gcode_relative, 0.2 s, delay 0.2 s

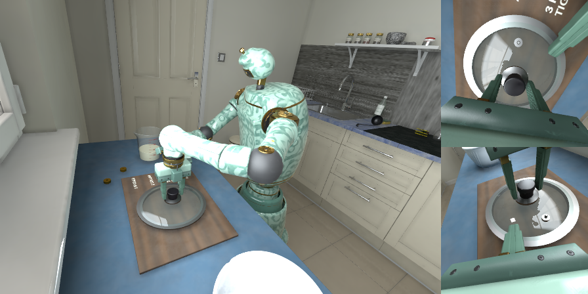R 488 214 39, -12 82 -56, 99 16 1, 0. L 517 311 60, 0 0 -100, -94 -35 0, 51. Base. Camera 514 903 526, -22 -88 -42, -98 19 12

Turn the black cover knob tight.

T1 G91 G1 X0.0 Y0.0 Z0.0 A0.0 B0.0 C0.0 S0.1
T2 G91 G1 X0.0 Y0.0 Z0.0 A0.0 B0.0 C0.2 S11.2
